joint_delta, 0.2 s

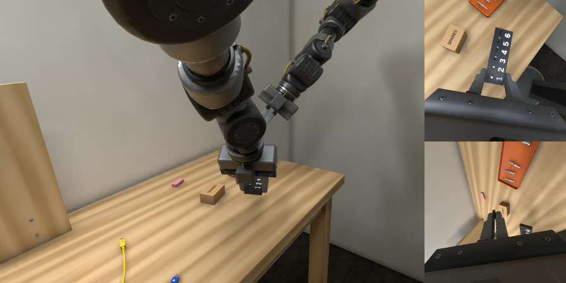R joints 58 48 -106 113 -3 -45 12, 508 -196 174, 62 31 -72, -76 -2 -65, 6. L joints 61 21 -106 89 -33 -14 -118, 456 20 98, 7 -50 -86, -99 -13 0, 39. Torso joints 945. Base. Camera 300 503 369, 44 -85 -30, -90 -43 -9

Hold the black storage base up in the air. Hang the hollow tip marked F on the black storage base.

R354491531529838515386494 L504503526564478416602490
